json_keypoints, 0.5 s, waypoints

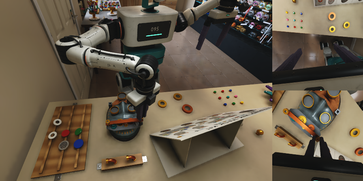R 505 -221 128, 1 0 -100, -36 93 0, 17. L 330 241 314, 0 0 -100, 0 -100 0, 128. Base. Camera 791 -383 610, -65 29 -70, 38 93 4
{"right": {"points": [503.8, -220.6, 248.2, 511.1, -238.1, 128.2, 497.9, -203.3, 128.1]}, "left": {"points": [330.0, 240.6, 433.5, 330.1, 166.5, 313.6, 329.9, 314.5, 313.5]}, "base": [0.0, 0.0, 0.000]}

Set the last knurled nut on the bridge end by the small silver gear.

{"right": {"points": [503.8, -220.6, 242.2, 510.4, -236.2, 122.2, 498.6, -205.2, 122.1]}, "left": {"points": [330.1, 240.8, 434.0, 330.2, 166.7, 314.1, 330.1, 314.7, 313.9]}, "base": [0.4, -0.1, -0.001]}
